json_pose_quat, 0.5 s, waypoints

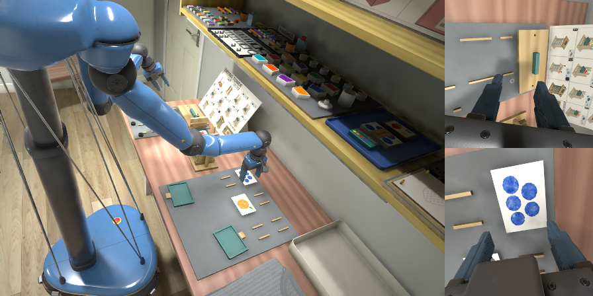R 634 -238 59, 0 0 -100, 100 0 0, 78. L 422 381 208, 53 0 -85, 83 -23 51, 46. Base. Camera -28 -895 954, 45 62 -64, 87 -46 17
{"right": {"position": [0.634, -0.238, 0.059], "rotation": [0.001, 0.705, 0.709, 0.000], "gripper": 0.078}, "left": {"position": [0.422, 0.381, 0.208], "rotation": [0.171, 0.755, 0.595, 0.215], "gripper": 0.046}, "base": [0.000, 0.000, 0.000]}

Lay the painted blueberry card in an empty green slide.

{"right": {"position": [0.633, -0.239, 0.060], "rotation": [0.000, 0.709, 0.705, 0.001]}, "left": {"position": [0.421, 0.379, 0.210], "rotation": [0.171, 0.755, 0.595, 0.216]}, "base": [0.016, 0.024, -0.016]}
